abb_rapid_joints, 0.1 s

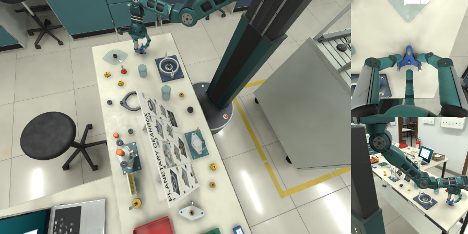R joints 52 37 58 40 -98 87, 441 -343 42, 1 -1 -100, -69 -72 0, 42, tips 0 -29 152, 25 15 152, -25 15 152. Torso joints 721. Base. Camera 681 379 787, -24 -29 -93, -86 51 6
MoveAbsJ [51.8,37.4,57.6,40.4,-98.1,86.5], vmax, fine, tool0;
g_MoveTo 41.5;
Set_thumb [0.0,-28.8,152.0];
Set_index [25.4,14.7,152.0];
Set_middle [-25.2,14.5,152.4];
Set_torso [721.5];
Set_base [0.0,0.0,0.0];

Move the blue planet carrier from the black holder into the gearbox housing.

MoveAbsJ [51.6,38.6,51.9,39.8,-95.3,84.1], vmax, fine, tool0;
g_MoveTo 41.7;
Set_index [25.8,14.2,152.0];
Set_middle [-25.0,14.3,152.3];
